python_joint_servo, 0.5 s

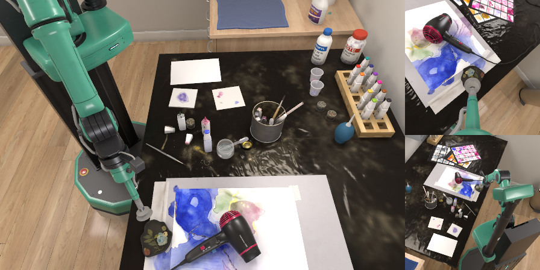R joints 15 35 22 90 1 5 150, 613 -147 86, 45 -12 -88, 20 -95 23, 40. Torso joints 697. Camera 939 -195 790, -46 38 -80, 69 72 -5
arm.servo_j([0.261, 0.610, 0.385, 1.570, 0.009, 0.088, 2.617])
arm.gripper.move(0.040)
torso.move(0.697)

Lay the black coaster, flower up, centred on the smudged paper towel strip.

finish()
